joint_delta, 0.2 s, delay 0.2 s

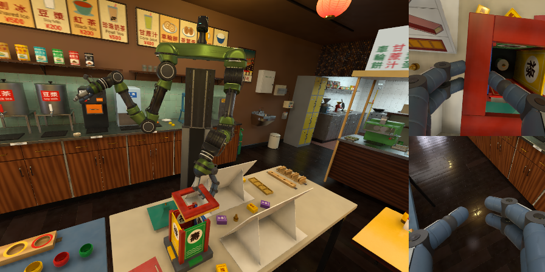R joints 71 13 142 29 -94 101, 268 -683 571, 9 -82 -56, -99 -10 0, 20, tips 0 -19 146, 12 18 146, -12 18 146. L joints -15 21 86 18 -70 126, 662 64 269, 24 17 -96, 48 -88 -4, 21, tips 0 19 145, 12 -20 146, -12 -20 145. Torso joints 817. Base. Camera 1263 14 722, -95 3 -31, 1 100 7

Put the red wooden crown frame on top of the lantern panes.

R500500501500499500499t500500500i500500500m500500500 L479512400489605512485t500473487i500524490m500524488 B500500500
